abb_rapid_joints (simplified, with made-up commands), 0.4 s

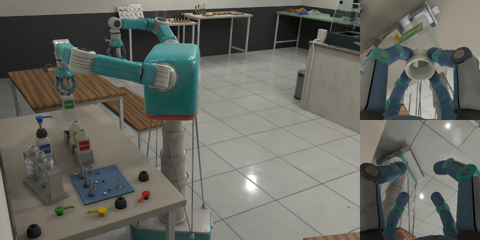R joints 84 94 -69 108 -72 94 13, 399 -423 297, -1 0 -100, -93 -36 1, 49, tips 0 -31 123, 31 0 123, 0 31 123, -31 0 123. L joints 99 47 -81 86 -74 89 15, 502 155 268, -1 0 -100, 72 -69 -1, 28, tips 0 21 123, 21 0 123, 0 -21 123, -21 0 123. Torso joints 441. Base. Camera -155 1731 825, 7 -92 -39, -100 -8 2
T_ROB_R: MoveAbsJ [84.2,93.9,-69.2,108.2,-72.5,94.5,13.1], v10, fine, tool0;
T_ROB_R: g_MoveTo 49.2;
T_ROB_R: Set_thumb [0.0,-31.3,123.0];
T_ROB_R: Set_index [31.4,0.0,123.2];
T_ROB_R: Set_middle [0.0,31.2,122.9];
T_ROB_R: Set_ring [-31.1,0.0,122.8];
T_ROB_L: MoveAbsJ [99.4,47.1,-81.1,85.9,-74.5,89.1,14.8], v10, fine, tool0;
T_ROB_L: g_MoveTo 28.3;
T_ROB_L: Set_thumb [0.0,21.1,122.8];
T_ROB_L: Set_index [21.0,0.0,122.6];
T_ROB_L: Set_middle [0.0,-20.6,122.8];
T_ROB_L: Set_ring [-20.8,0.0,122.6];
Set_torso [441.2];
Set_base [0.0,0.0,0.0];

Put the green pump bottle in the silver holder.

T_ROB_R: g_MoveTo 48.8;
T_ROB_R: Set_thumb [0.0,-30.9,122.9];
T_ROB_R: Set_index [31.0,0.0,123.2];
T_ROB_R: Set_middle [0.0,30.5,122.7];
T_ROB_R: Set_ring [-30.6,0.0,122.7];
T_ROB_L: MoveAbsJ [95.2,43.2,-83.1,84.2,-78.5,84.3,15.5], v150, fine, tool0;
T_ROB_L: g_MoveTo 13.6;
T_ROB_L: Set_thumb [0.0,8.0,116.9];
T_ROB_L: Set_index [2.0,0.0,113.6];
T_ROB_L: Set_middle [0.0,-1.0,112.9];
T_ROB_L: Set_ring [-1.9,0.0,113.6];
